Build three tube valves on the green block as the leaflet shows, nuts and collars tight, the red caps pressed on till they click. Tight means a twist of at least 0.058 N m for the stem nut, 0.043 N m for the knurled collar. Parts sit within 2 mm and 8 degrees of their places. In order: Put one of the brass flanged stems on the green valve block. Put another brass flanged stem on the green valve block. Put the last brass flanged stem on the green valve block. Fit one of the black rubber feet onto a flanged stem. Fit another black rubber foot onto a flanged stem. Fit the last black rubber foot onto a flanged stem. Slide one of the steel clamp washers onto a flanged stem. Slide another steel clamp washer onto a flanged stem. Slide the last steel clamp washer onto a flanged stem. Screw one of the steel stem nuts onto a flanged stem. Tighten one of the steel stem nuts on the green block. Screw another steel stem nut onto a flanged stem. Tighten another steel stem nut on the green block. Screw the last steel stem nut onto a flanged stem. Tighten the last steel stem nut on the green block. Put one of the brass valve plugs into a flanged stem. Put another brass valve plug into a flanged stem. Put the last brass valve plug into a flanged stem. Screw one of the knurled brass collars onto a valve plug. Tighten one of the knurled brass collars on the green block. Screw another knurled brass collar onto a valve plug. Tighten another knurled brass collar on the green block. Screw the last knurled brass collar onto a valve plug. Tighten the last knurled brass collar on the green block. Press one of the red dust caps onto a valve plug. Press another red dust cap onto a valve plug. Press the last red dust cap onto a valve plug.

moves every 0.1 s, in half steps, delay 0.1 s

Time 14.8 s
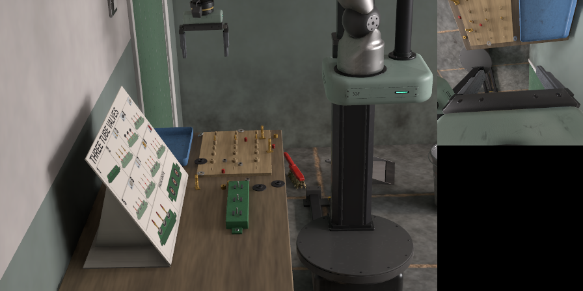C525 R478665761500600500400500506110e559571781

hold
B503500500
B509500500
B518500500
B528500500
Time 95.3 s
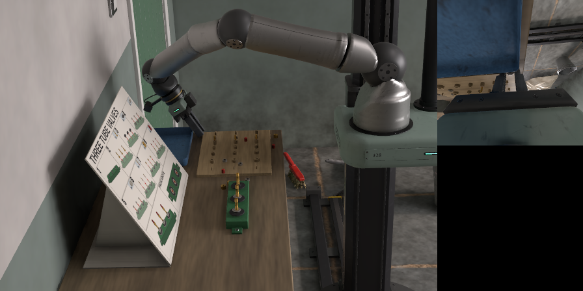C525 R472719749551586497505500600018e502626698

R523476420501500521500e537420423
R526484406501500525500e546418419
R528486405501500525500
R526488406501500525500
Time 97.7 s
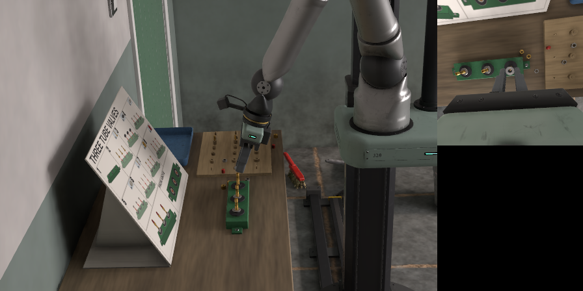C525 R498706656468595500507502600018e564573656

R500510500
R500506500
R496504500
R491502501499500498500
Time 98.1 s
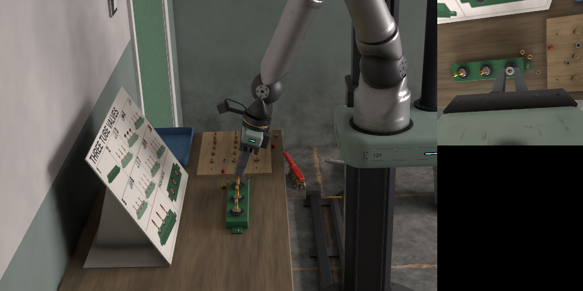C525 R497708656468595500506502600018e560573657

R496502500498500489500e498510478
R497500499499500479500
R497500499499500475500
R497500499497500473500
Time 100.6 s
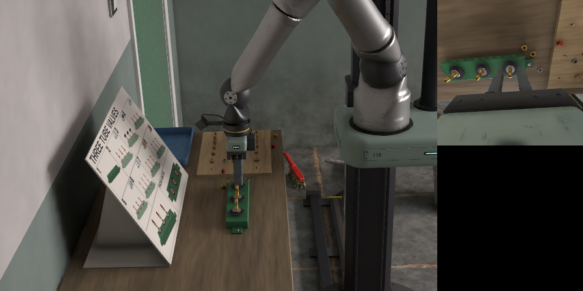C525 R497711656499600498506503600029e552582647

R507460526503438501491
R510490534503418501500
R512516538503408501500
R510530539503404501500
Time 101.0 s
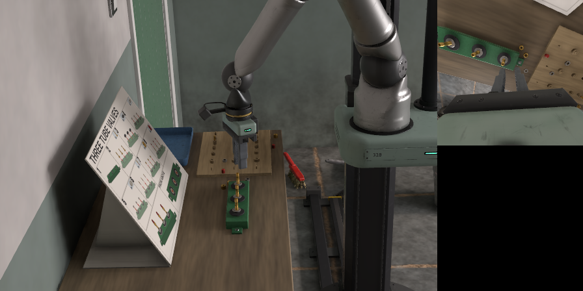C525 R499706662499600498457501590020e555576656

R513532539502402499500
R513532539502402499500
R512530538503406501500
R509526530503422501500
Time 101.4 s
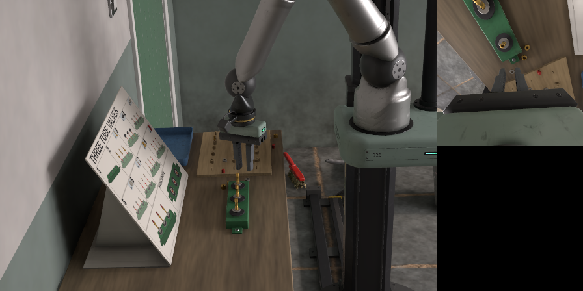C525 R501713671500600499407500537020e547576666

R507520522500442500500
R503510512500468500500
hold
R500500500
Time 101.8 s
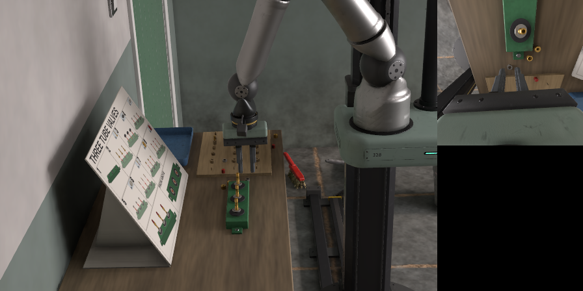C525 R503716675500600500400500501020e543577673

hold
hold
hold
R500518500
R500534500
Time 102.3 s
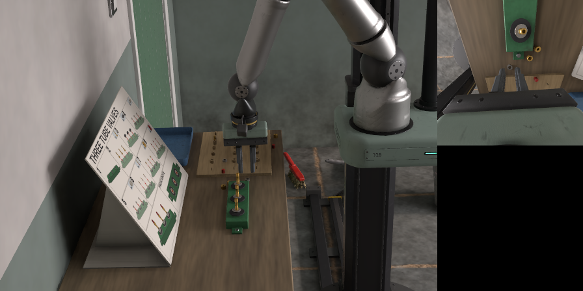C525 R503716675500600500400500501020e543577673

R500532500
R500518500
R500508500
R500502500
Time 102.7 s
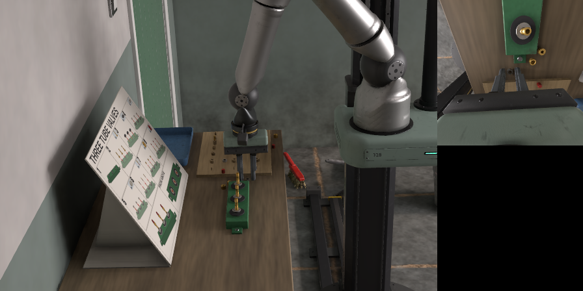C525 R503723675500600500400500501020e537580673

hold
R500500500500500500480
hold
hold
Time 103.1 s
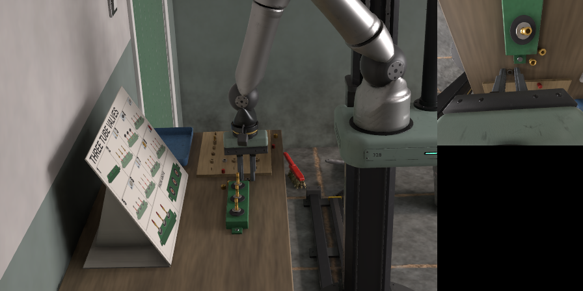C525 R503723675500600500400500501011e537580673

hold
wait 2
R500474500
R501444497500498500500
R500426488499492498500
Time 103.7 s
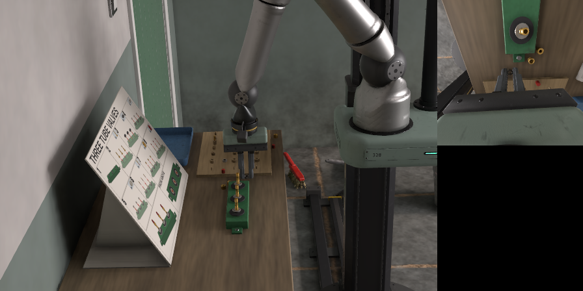C525 R502719675500600500400500501011e539579673

R496424474497484495500e560466498
R489446445495468492500e532486492
R485474420493452488500
R482492407489446486500
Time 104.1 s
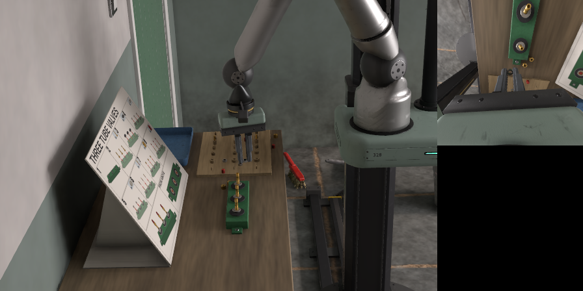C525 R501705666504600497402504482011e551572672

R484496406485444488500
R484496406482444490500
R483496405480444491500
R483496405480446491500
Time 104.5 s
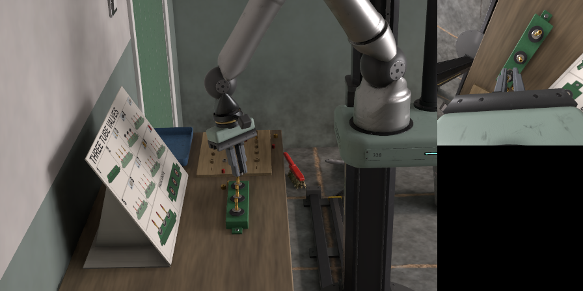C525 R497704645516598491420508441011e545576669

R485496408481448493500
R487498426482458494500
R489498445486470497500
R494498471492484498500
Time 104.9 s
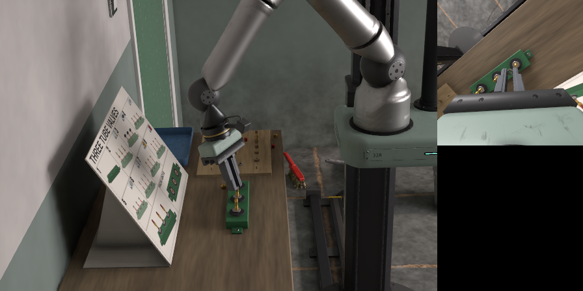C525 R494703626526596486446502416011e536583666

hold
R500500500498500501500
hold
R500500500500500500500
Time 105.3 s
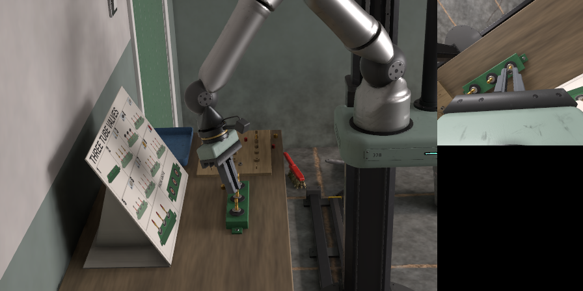C525 R494703624526595485450500413011e535584666

hold
R500502500
R500508500
R500516500501500502500
R500518500
